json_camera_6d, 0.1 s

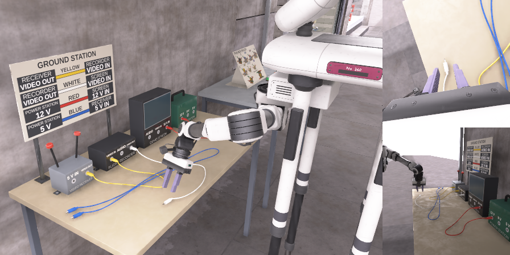R -83 225 1262, -33 95 3, -76 -28 59, 34. Base. Camera 785, 2 -91 -41
{"arm": {"position": [-0.083, 0.225, 1.262], "rotation": [-0.564, -0.166, -0.809, -0.759, -0.282, 0.587], "gripper": 0.034}, "base": [0.000, 0.000, 0.000]}

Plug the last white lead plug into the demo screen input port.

{"arm": {"position": [-0.082, 0.230, 1.261], "rotation": [-0.552, -0.161, -0.818, -0.771, -0.277, 0.574], "gripper": 0.034}, "base": [0.000, 0.000, 0.000]}
